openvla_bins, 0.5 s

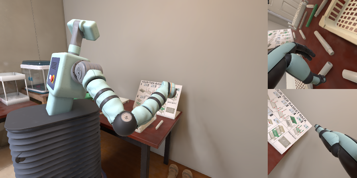R 240 71 820, 24 75 61, 46 -64 61, 25, tips 47 87 62, 22 120 82, 4 129 86. L -375 113 1379, 13 89 43, -81 -15 56, 52, tips 13 -7 105, 20 -72 105, 5 -72 105. Base. Camera 1109, 2 -97 -24

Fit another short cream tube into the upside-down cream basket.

128 128 128 128 128 128 78 128 128 128 128 128 128 128 128 128 127 153 134 128 126 128 112 128 124 128 128 134 128 128 134 128 128 128 128
